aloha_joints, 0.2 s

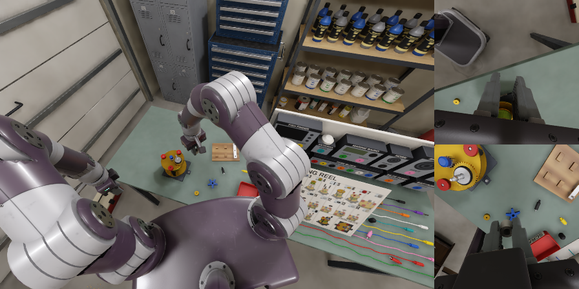R joints -28 24 29 93 0 35 1, 410 -4 252, 0 0 -100, 45 -89 0, 19. L joints 32 4 44 110 -1 21 -91, 305 341 240, 0 1 -100, 87 50 1, 22. Torso joints 901. Base. Camera 11 -14 903, 53 -12 -84, -22 -98 0
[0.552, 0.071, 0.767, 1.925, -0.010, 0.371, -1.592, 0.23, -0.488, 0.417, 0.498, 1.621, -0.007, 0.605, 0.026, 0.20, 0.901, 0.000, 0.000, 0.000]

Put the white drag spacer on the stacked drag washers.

[0.554, 0.071, 0.766, 1.925, -0.007, 0.372, -1.597, 0.23, -0.591, 0.578, 0.430, 1.432, -0.007, 0.690, 0.094, 0.00, 0.901, 0.000, 0.000, 0.000]
